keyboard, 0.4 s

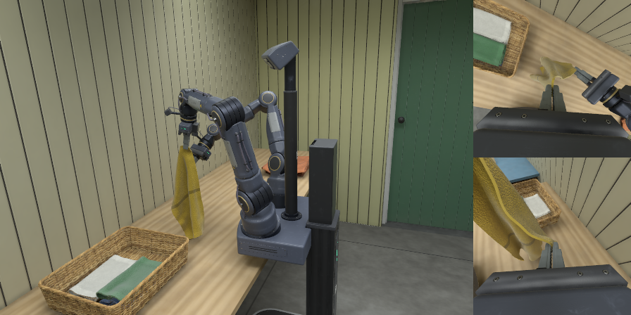R -258 488 1562, -59 65 -48, -67 -7 73, 2. L -237 349 1436, -19 96 22, 16 -19 97, 3. Base. Camera 1612, -1 28 96, 100 5 0

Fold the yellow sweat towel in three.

R> r15 w22 i5 q2 l2 x2 L> a9 r4 w3 k2 e12 j2
